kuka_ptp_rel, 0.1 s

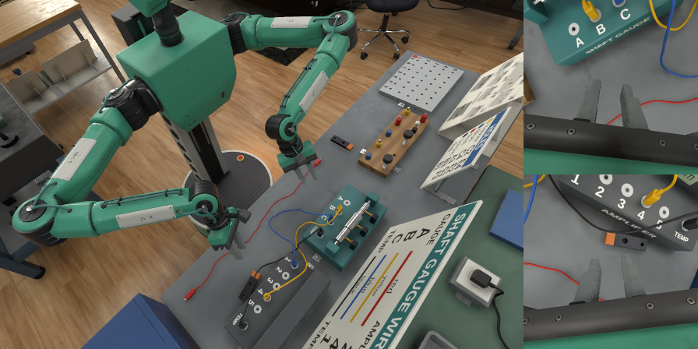R joints 99 60 -103 117 67 -72 25, 604 -310 941, 45 -6 -89, 52 -80 31, 26. L joints 101 18 -105 104 70 -79 52, 606 7 940, 45 6 -89, -54 -78 -32, 26. Torso joints 581. Base. Camera 903 -407 1726, -45 34 -82, 73 67 -11

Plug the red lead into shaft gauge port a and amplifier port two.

R: PTP_REL {A1 1.36, A2 0.22, A3 -1.38, A4 -0.56, A5 1.70, A6 -1.13, A7 -4.30}
L: PTP_REL {A1 0.79, A2 -0.10, A3 -0.68, A4 -0.48, A5 2.66, A6 -0.66, A7 -4.07}
SET_torso({t1 -1.0})
